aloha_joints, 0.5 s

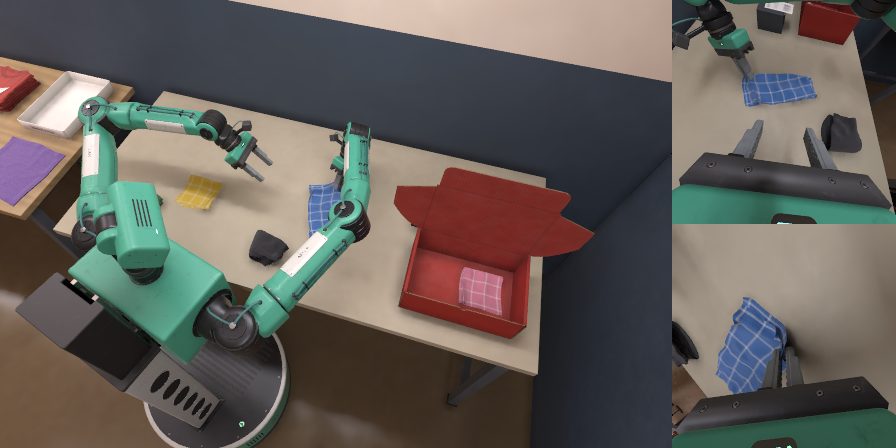R joints 99 13 -110 46 126 -102 -50, 705 -136 845, -43 8 -90, 89 -15 -43, 7. L joints 107 45 -91 116 110 -50 -5, 531 36 994, 17 -68 -71, -97 -26 2, 60. Torso joints 463. Base. Camera -82 -613 2019, 46 28 -84, 53 -85 1
[1.870, 0.789, -1.593, 2.023, 1.917, -0.868, -0.088, 0.54, 1.721, 0.224, -1.927, 0.798, 2.192, -1.784, -0.865, 0.07, 0.463, 0.000, 0.000, 0.000]

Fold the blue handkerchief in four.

[1.870, 0.789, -1.593, 2.023, 1.917, -0.868, -0.088, 0.54, 1.719, 0.214, -1.923, 0.769, 2.189, -1.799, -0.878, 0.20, 0.463, 0.000, 0.000, 0.000]
